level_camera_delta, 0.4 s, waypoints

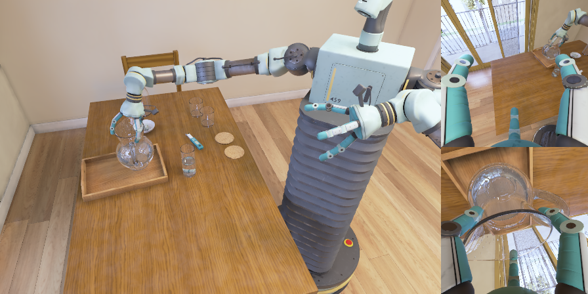R -378 787 1026, -23 95 -22, -35 -30 -89, 110, tips 0 -67 147, 49 23 148, -60 32 148. L 258 494 645, -94 35 -2, -16 -39 91, 142, tips 0 82 147, 71 -41 147, -71 -41 147. Camera 1012, 0 64 77, 100 0 0

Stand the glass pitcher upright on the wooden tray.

R496532509501501500485t500527500i467486491m532484501 L502499499500500500500
